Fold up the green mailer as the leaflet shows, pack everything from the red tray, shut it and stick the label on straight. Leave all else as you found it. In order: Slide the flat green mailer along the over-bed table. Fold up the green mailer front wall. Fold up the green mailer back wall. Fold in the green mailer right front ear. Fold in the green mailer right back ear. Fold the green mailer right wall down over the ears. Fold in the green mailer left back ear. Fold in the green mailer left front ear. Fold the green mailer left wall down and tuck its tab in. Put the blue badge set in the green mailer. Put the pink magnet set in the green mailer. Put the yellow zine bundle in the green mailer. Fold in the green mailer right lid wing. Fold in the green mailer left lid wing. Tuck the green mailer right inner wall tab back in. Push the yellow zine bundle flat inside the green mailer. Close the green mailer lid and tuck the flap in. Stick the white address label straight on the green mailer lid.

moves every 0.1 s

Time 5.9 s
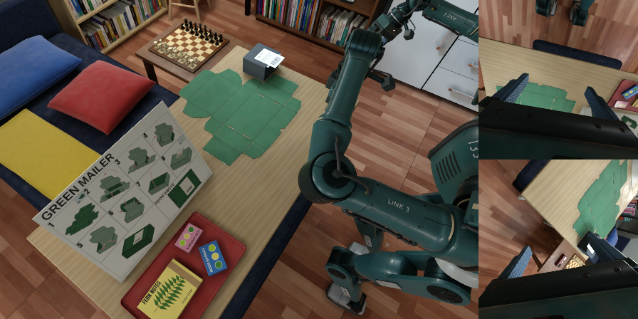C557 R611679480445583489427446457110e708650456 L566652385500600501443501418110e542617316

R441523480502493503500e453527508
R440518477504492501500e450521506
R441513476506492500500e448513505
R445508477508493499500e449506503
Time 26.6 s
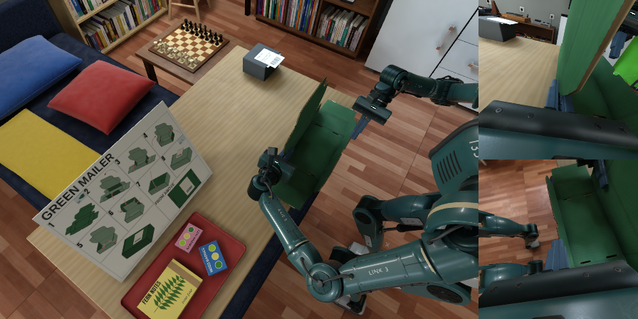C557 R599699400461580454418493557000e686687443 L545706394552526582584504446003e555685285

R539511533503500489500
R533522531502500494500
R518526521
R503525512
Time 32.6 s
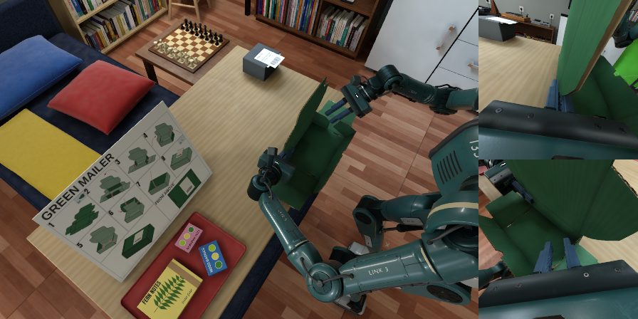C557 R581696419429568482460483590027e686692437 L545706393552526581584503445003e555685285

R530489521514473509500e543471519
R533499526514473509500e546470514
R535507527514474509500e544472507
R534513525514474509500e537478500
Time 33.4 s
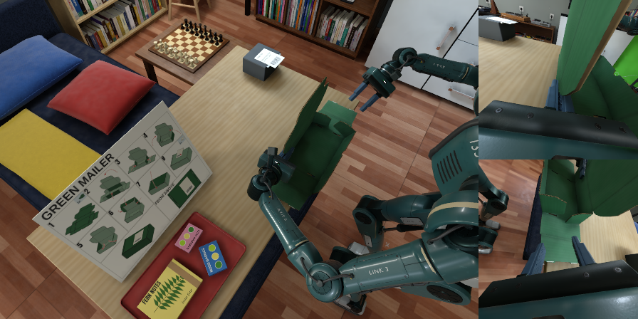C557 R609703438436563457424442528052e716675441 L545706393552526581584503445003e555685285

R535525519515473509500
R532523518514475508500
R520515511509485505500
R507506504503494502500
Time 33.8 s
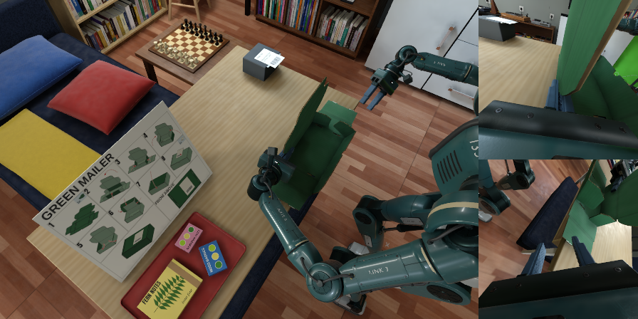C557 R623713446445566448430430486052e719674439 L545706393552526581584503445003e555685285

hold
hold
R498517499500499499500
R498534498
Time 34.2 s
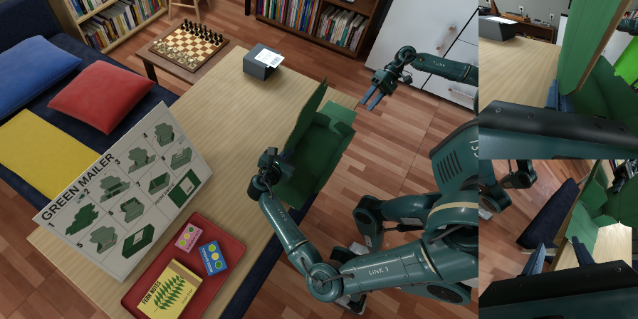C557 R623714446446566447430430485052e718675439 L545706393552526581584503445003e555685285

R498539499500499500500
R499534499
R498523498
R496512495
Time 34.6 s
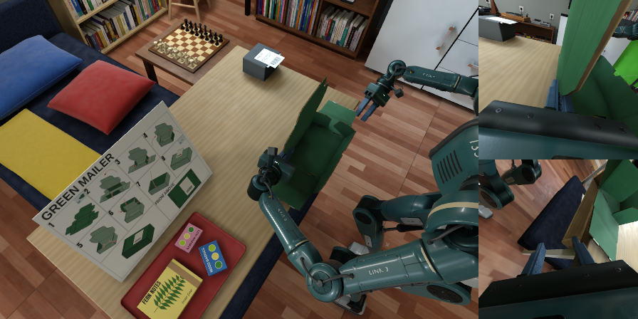C557 R623730445447566446430430484052e714681436 L545706393552526581584503445003e555685285

R492504489
R488498482
R487491483
R490484486
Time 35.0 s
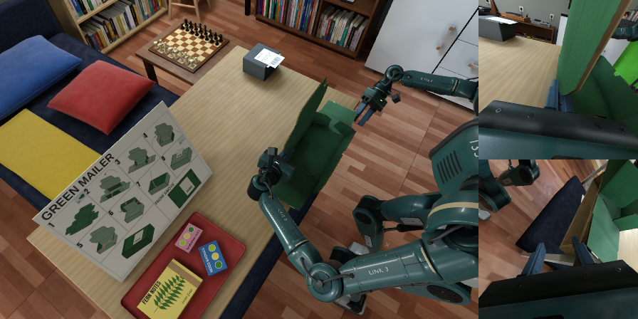C557 R618730439447566446430430484052e714683435 L545706393552526581584503445003e555685285

R493475493
R495469497501500500503
R493466495503499501503e501492507
R490466491505500502510
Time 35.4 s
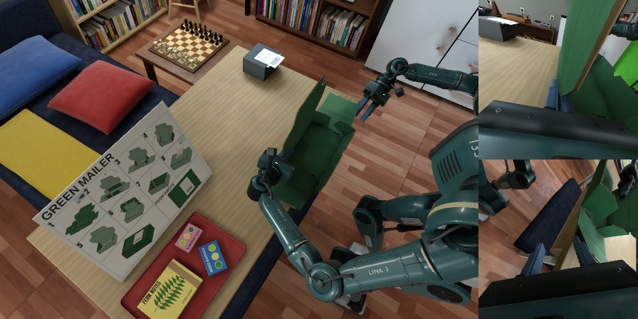C557 R615717436447567448430430482054e714679438 L545706394552525582584502446003e555685285

R487469488508505500500
R483472485509511497512
R479476481505511493500
R477481478499508490513
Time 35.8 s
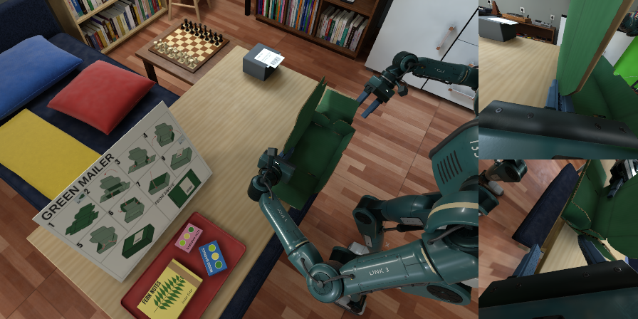C557 R610706431444573460427434482074e712676443 L545706393552525582584503446003e555685285

R476487475495506489500e460515509
R477492474493507489513e459518504
R482496480496511492500e470513500
R487498486501517494510e481510498
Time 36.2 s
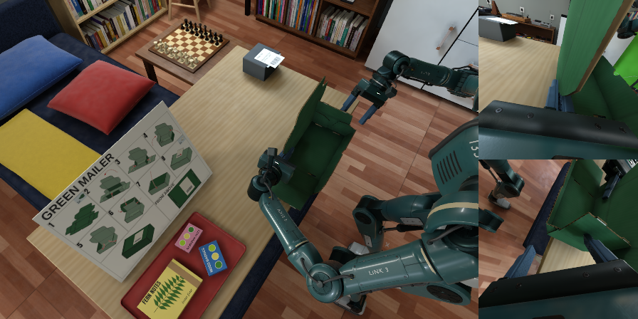C557 R599700420452579463415447497095e696681445 L545706393552525582584503446003e555685285

R491502483504529495500e486514492
R493503478506540496485e480524483
R494502482506530498500
R492502492506509498471
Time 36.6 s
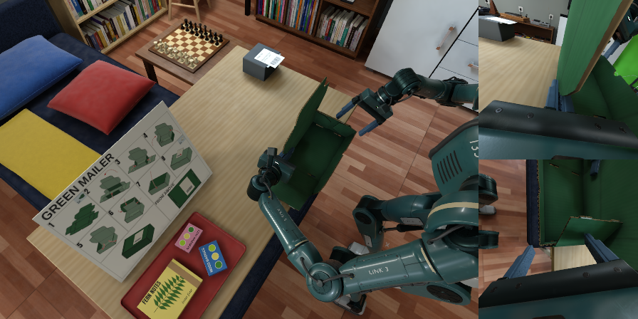C557 R597700412446584490418451529097e688689440 L545706393553525581583503445003e555685285

R491504500506492496500
R491504501507484495486
R491506500508482496500
R493508499509485496500
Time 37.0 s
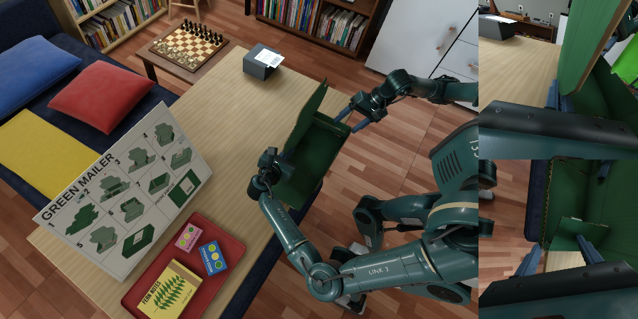C557 R592701412451587494413452512070e680687443 L545706393552527581584503445003e555684285

R495509499508488493500
R496509498507491488503
R496509498505494485500
R496509498503496484510e468490503
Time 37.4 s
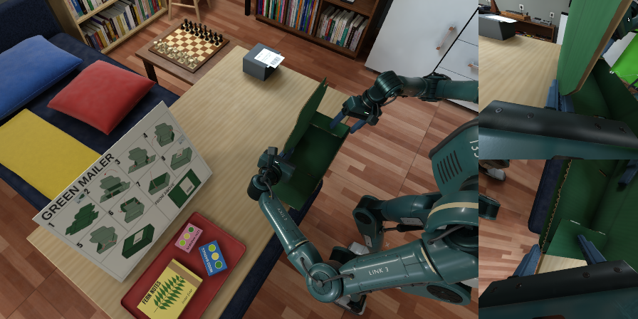C557 R591705412466594498406466495073e669685444 L545706393552527581584503446003e555684285

R496509499501497486500e475488505
R496512500500498490497e483491503
R497514501500500492500e489494502
R499514501500500493484e492495502
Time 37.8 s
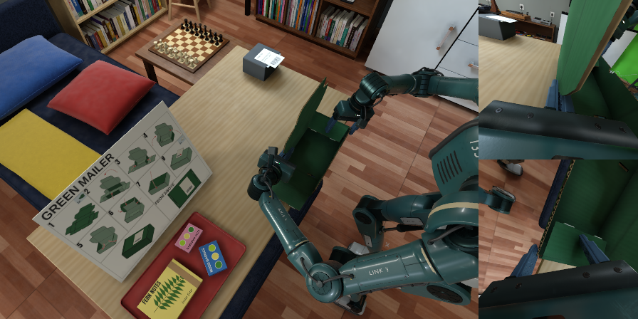C557 R590708412482598499402482493078e661681445 L545706393551527581584503446003e555684285

R501513501500500494500e496495502
R503511500500500495475e499495503
R505508501500500496500e501495504
R506504501499500497476e502495505
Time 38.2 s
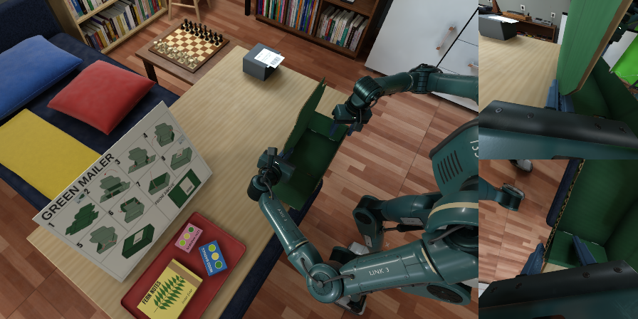C557 R592711412491600500401491492054e659678447 L544706393551527582584503446003e555684285

R506502501499500497500e502494505
R506501500500500497482e501493505
R506500501500500497500e500492505
R506500502500501496500e500493505
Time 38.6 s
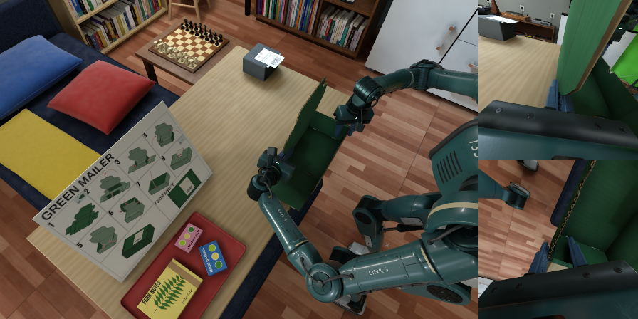C557 R595712412496600500400496491036e659675449 L545706393552526581584503446003e555685285

R506500502e499495503
R504501502e501498502
hold
hold
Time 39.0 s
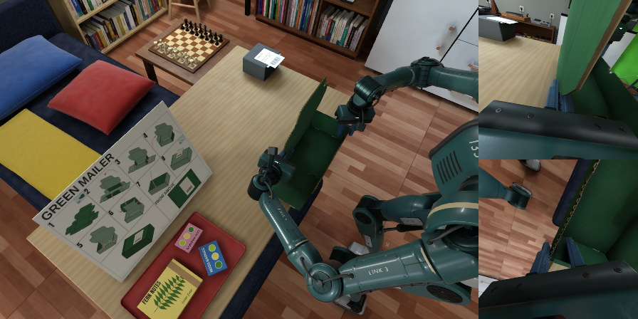C557 R596711412498600500400498491031e659674450 L545706394552526581584503446003e555685285

hold
R502502503500498498497
R502501504501484498500e500486508
R503501506501468498490e500480511
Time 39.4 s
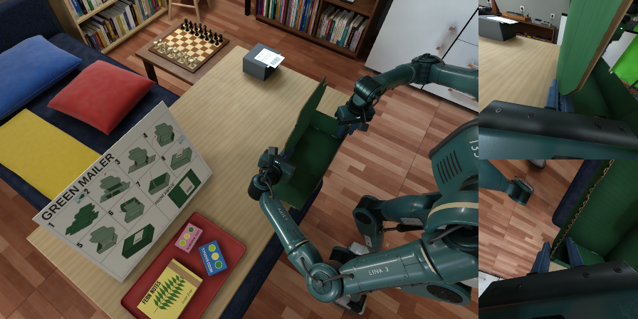C557 R596711412499600500403499474029e659671451 L545706394551526582584503446003e555685285

R501501506500460499500
R499501505500457499490
R497501504500459499490
R498501502500465499490
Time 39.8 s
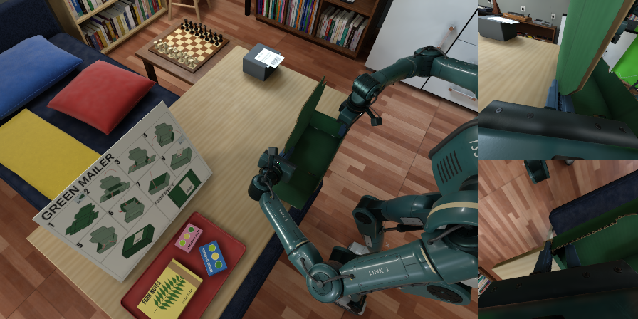C557 R596711414500600500435499424022e659666454 L545706394551526582584503446003e555685285

R498500500500479500477
R499500500
R499501500500499500500
hold
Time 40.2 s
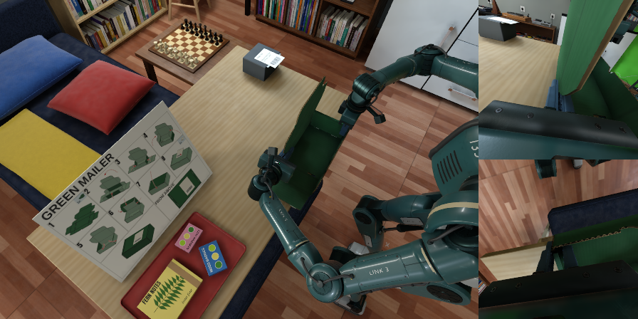C557 R596711414499600499445499416017e659664455 L545706394551526582584503446003e555685285

hold
hold
hold
hold
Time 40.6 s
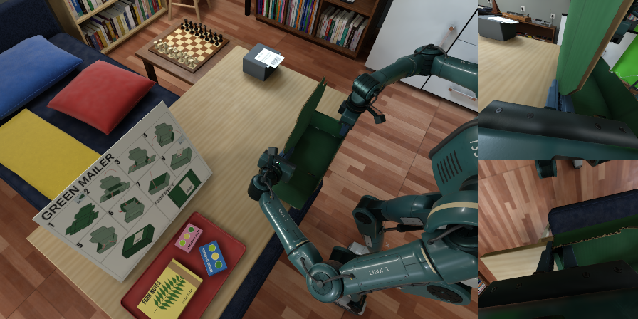C557 R596711414499600500446499416016e659664455 L545706394551526582584503446003e555685285

R499501500500501499510
R499501500500501499507
hold
hold
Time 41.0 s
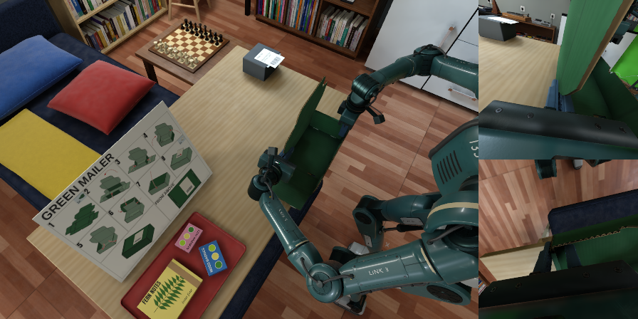C557 R596711414500600499445499416024e658665454 L545706394551526582584503446003e555685285

R497504503
R493510505
R493512505500501500476
R496507503
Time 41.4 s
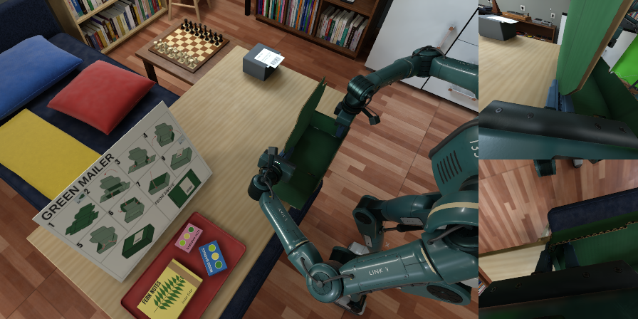C557 R594714415500600499445499417019e658665454 L545706394551527582584503446003e555685285

hold
hold
hold
hold
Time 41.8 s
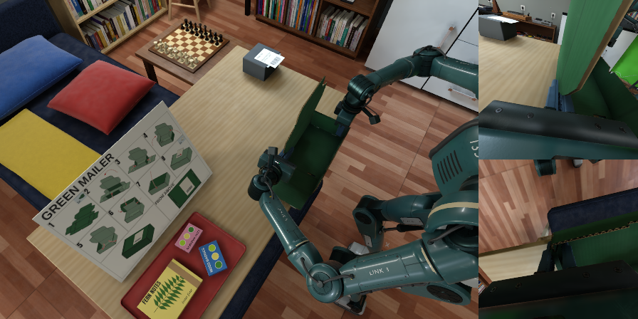C557 R594714416500600499445499416011e658665454 L545706394551527582584503446003e555685285

hold
hold
hold
hold
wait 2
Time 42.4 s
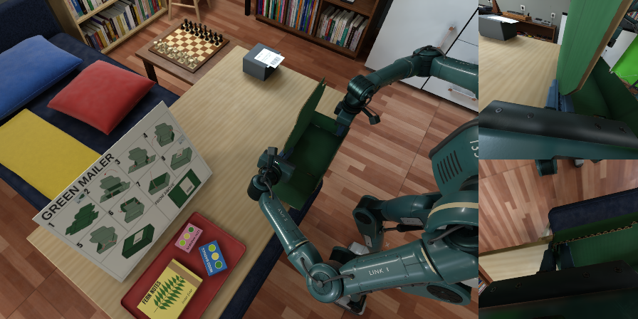C557 R594715416500600500445500416009e658665454 L544706393551527582584503446003e555685285

L502502498501502499517
L499500493
L488496479
L477490466
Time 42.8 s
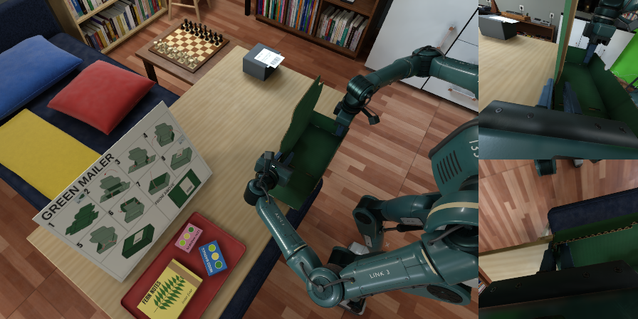C557 R593715416500600500445500416009e658665454 L541705387552526581584503445020e555684282

L472486459501500499494
L471488460499501500480
L471500478491504506500
L475512500483507512500
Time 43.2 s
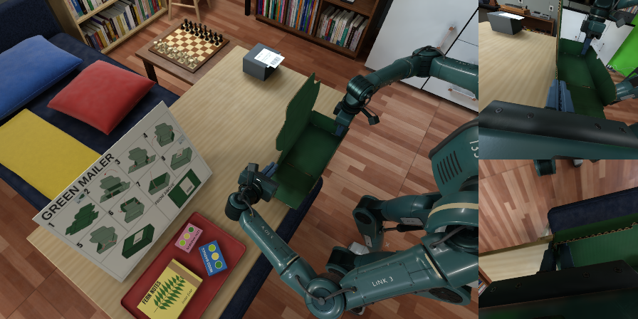C557 R593715416500600500445500417009e658665454 L528703375553536577582503442000e551678276

L492517516478509514500
L507517521479508514500
L512514517487505510500
L511510509495501504500
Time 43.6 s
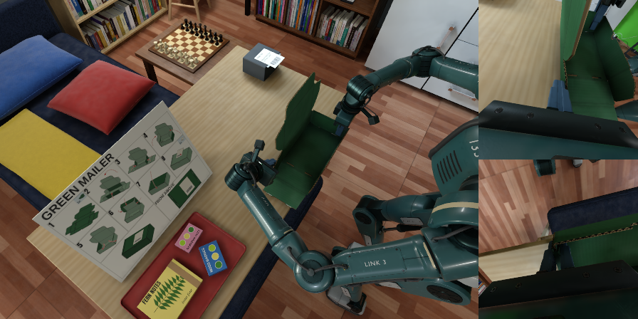C557 R593715416500600499445499417009e657665454 L530709381552561560575501434000e546671288

L513508497498495501500
L516507487498489501500
L520506485496483503500
L524505490495478503500
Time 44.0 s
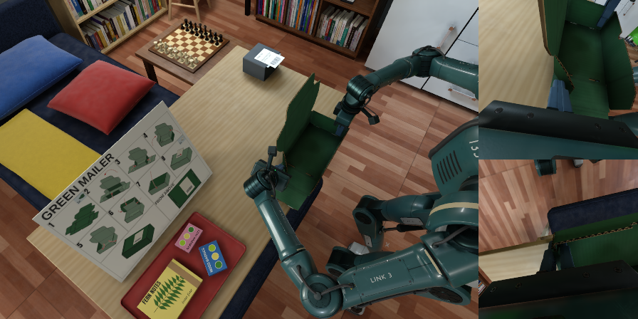C557 R593715416500600499445500416009e658665454 L538712377537566566587501450000e548672276

L526503499494476502500
L526501506494475502500
L524499513496475501500
L521499517497476500500
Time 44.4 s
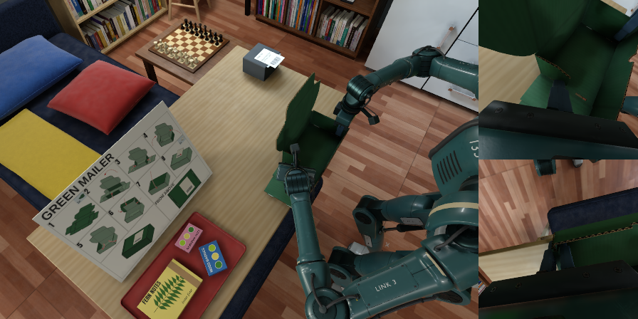C557 R593715416500600500445500417009e658665454 L549712381510571569599501485000e550671268

L517500522499478500500
L512499526500478500500
L505499524500480500500
L499499521500483500500
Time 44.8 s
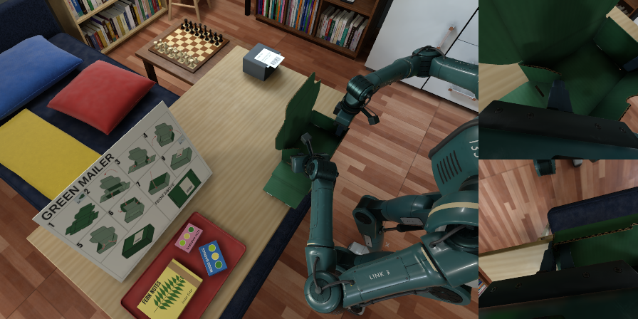C557 R593715416500600499444500417009e658665454 L553712391489572569599501515000e552680278

L496500514500488500500
L497498508500492500500
L500489499
L506477491500501500500
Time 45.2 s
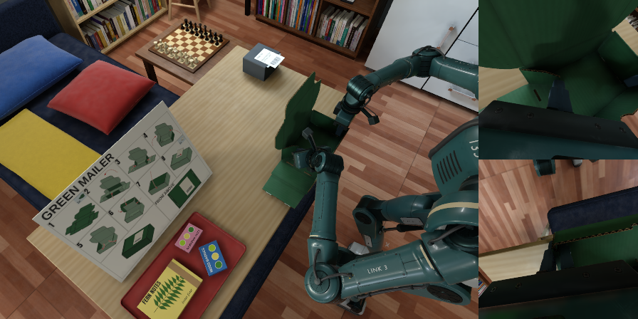C557 R593715416500600499444499417009e658665454 L553709393482572567597501525000e554683283

L509469481497513501500
L512468472493525501500
L517477465492530501500
L523488460492531501500
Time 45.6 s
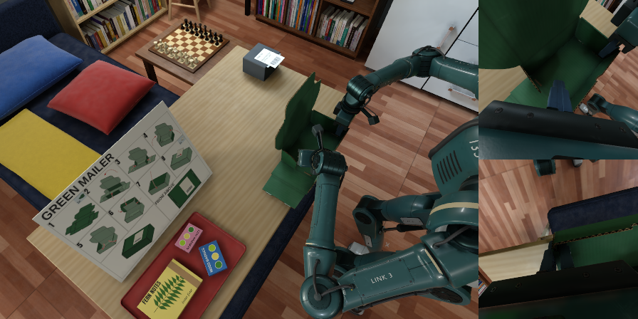C557 R593715416500600500444500417009e658665454 L559697380503578563599503490000e548671274

L526495457492531501500
L526501457492530501500
L525514461493525501500
L522524467495518500500
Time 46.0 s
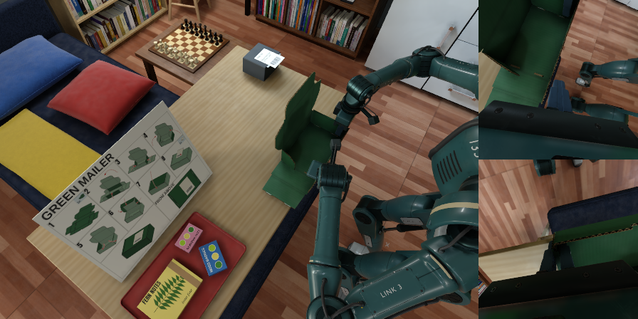C557 R593715416500600500444500417009e658665454 L569699364522583550590503456000e548664263

L514519481497510499500
L505507494
hold
hold
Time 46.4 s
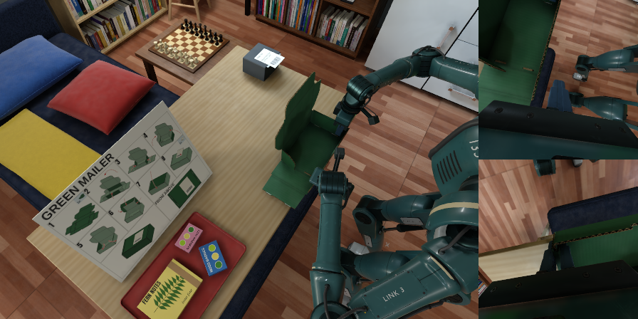C557 R593715416500600500444500417009e658665454 L573703359527585546585501448000e549664260

L500511500
L498520501
L486518501
L475510500500500501520
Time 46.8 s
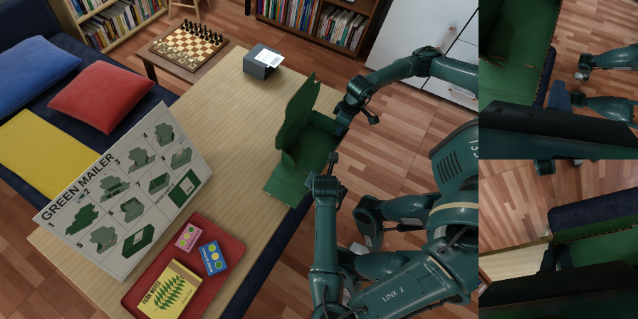C557 R593715416500600500444500417009e658665454 L569710360527585546585501448000e550665260

L476506502
L483505506500500500534
L492504512
L498502518500500500527
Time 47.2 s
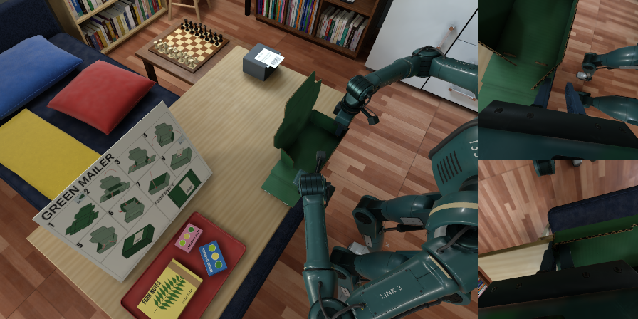C557 R593715416500600500443500418009e658665454 L563711362527585546585501448029e549666262

R501502500500498500500 L504500522
L507500523
L510500522e495506522
L513500520500500500487
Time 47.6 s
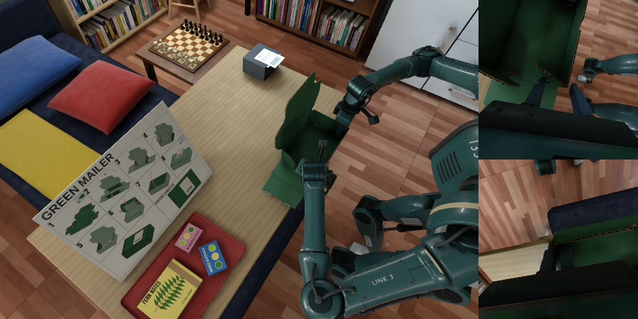C557 R593715416500600500445500417009e658665454 L566712372527585546585501448046e547670272

L514500516
L515500513500500500470
L515499510
L512497507501500500478
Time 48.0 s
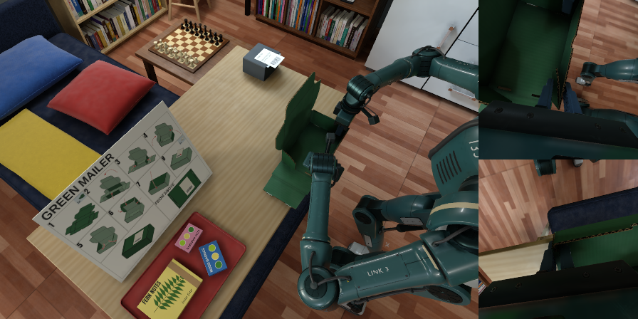C557 R593715416500600500445500416009e658665454 L572711378527585546585501448016e547672279

L508498504
L504498500500500500506
R499502499 L500489498
L494478496500501499514
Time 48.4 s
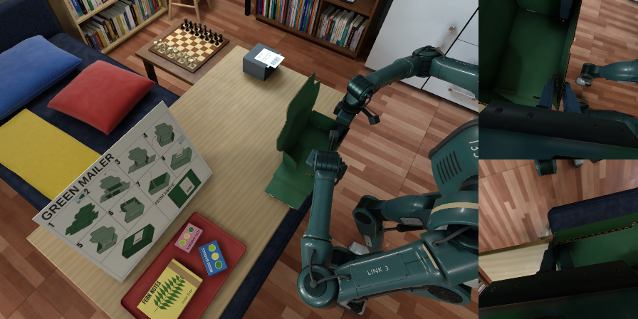C557 R593715416500600500445500416009e658665454 L573708378526585546585502448022e547672279

L487470494
L483467490501502501528
L481478479506508506500
L478493468512515511500
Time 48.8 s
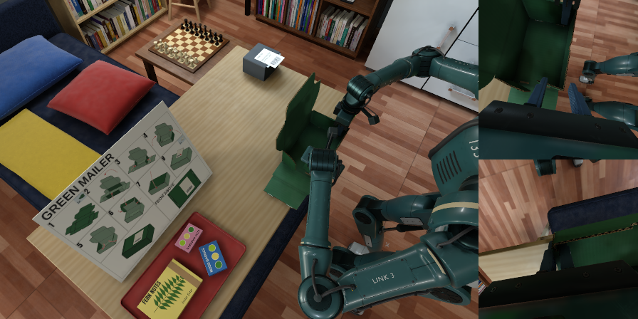C557 R593715416500600500445500416009e658665454 L566697373525584548582507444042e545665273

L478505464515519513500
L479512464515519514500
L480516464515519514500
L481519464515519514500
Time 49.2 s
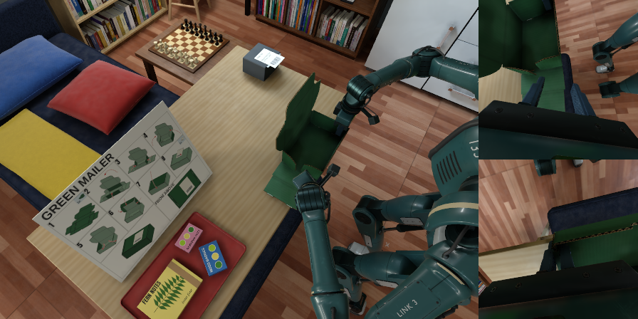C557 R593715416500600500445500416009e658666454 L556702355524576560556540427052e553658250

L481519466515519514500
L481519467515518514500
L481518467515518514500
L482518468514518514500
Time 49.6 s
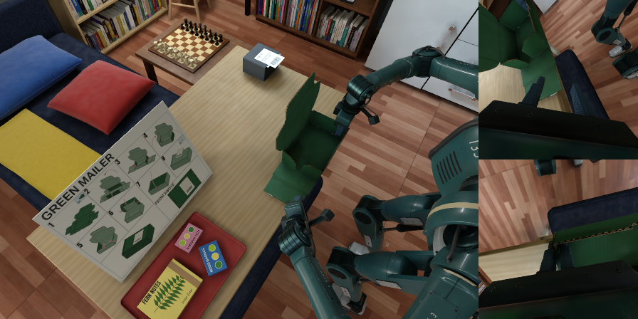C557 R593715416500600500445500417009e658666454 L548710340527567569525565428052e561650237

L488513478510512510500e509497491
L495505491504505505500
L500501499
hold
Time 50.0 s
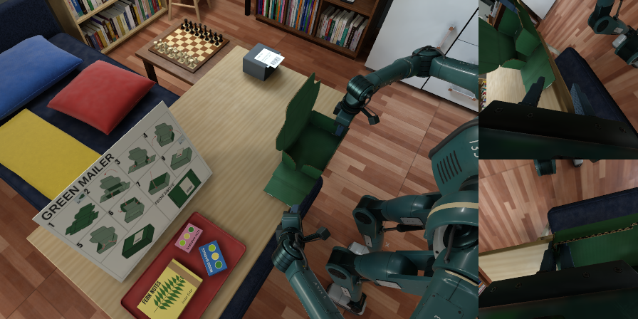C557 R593715416500600500445500417009e658665454 L546712336527565571515570430052e563649235

hold
hold
L497518500500502499500
L495535500500503499500
L497540500
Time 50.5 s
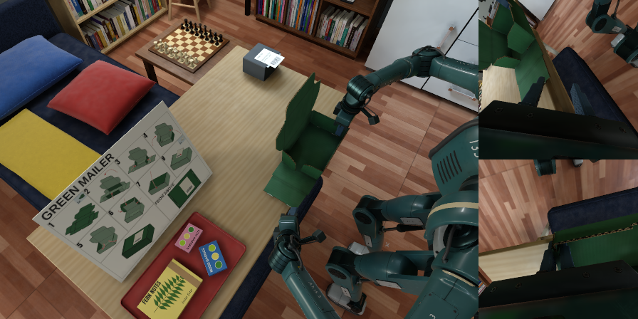C557 R593715416500600500445500417009e658665454 L545719336530564571514570430052e563655237

L499535500
L501523502500500501500
L503512505
L508503512
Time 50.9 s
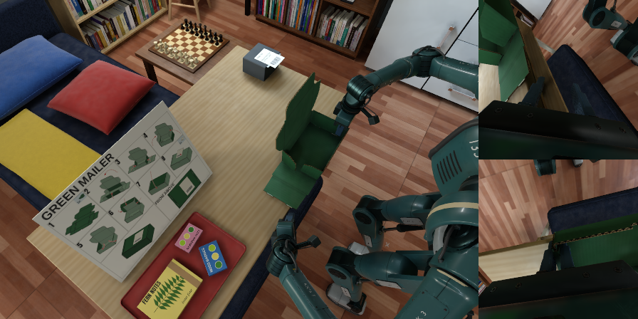C557 R593715416500600500445500417009e658665454 L545730337530564571513570430052e563662240

L512498518
L512491519
L509483516
L507475512
